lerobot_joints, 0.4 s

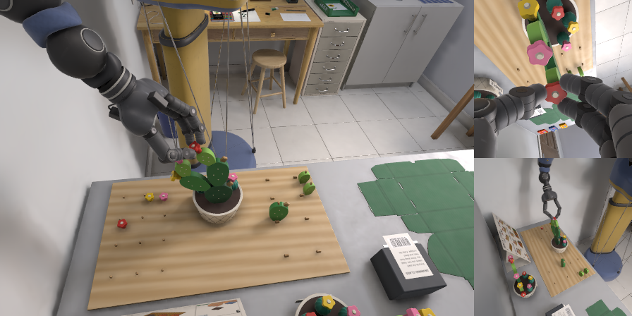R joints 144 53 93 117 68 16 13, 219 -763 323, 51 24 -83, -9 97 23, 13, tips 0 -18 176, 15 17 178, -15 17 178. Torso joints 894. Base. Camera 411 -1127 740, -15 65 -75, 96 28 4
{"j1.pos": 143.8, "j2.pos": 52.7, "j3.pos": 93.2, "j4.pos": 117.1, "j5.pos": 67.7, "j6.pos": 16.1, "j7.pos": 13.1, "grip.pos": 8, "thumb_x.pos": 0.0, "thumb_y.pos": -18.5, "thumb_z.pos": 175.7, "index_x.pos": 15.2, "index_y.pos": 16.6, "index_z.pos": 177.7, "middle_x.pos": -15.2, "middle_y.pos": 16.6, "middle_z.pos": 177.6, "t1.pos": 893.9, "forward.pos": 0.0, "left.pos": 0.0, "turn_left.pos": 0.0}

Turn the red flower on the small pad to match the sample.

{"j1.pos": 145.2, "j2.pos": 53.4, "j3.pos": 92.5, "j4.pos": 116.5, "j5.pos": 67.7, "j6.pos": 17.2, "j7.pos": 25.2, "grip.pos": 0, "thumb_x.pos": 0.0, "thumb_y.pos": 0.0, "thumb_z.pos": 167.3, "index_x.pos": 15.2, "index_y.pos": 0.8, "index_z.pos": 171.6, "middle_x.pos": -15.2, "middle_y.pos": 0.7, "middle_z.pos": 171.5, "t1.pos": 894.0, "forward.pos": 0.0, "left.pos": 0.0, "turn_left.pos": 0.0}
